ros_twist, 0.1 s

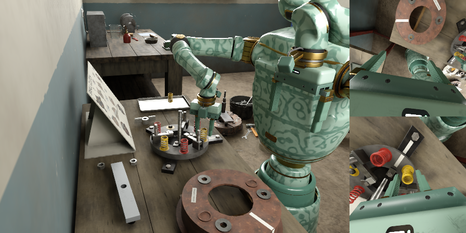R 396 -120 77, 1 1 -100, -64 77 0, 42. L 416 268 322, 0 0 -100, 0 -100 0, 110. Base. Camera 907 631 582, -41 -80 -44, -90 45 2

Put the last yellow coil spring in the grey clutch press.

right_twist: {linear: {x: -0.011, y: -0.056, z: 0.150}, angular: {x: 0.00, y: 0.01, z: -0.04}}
right_gripper: {position: 0.042}
left_twist: {linear: {x: 0.000, y: 0.000, z: 0.000}, angular: {x: 0.00, y: 0.00, z: 0.00}}
left_gripper: {position: 0.110}
cmd_vel: {linear: {x: 0.000, y: 0.000}, angular: {z: 0.00}}
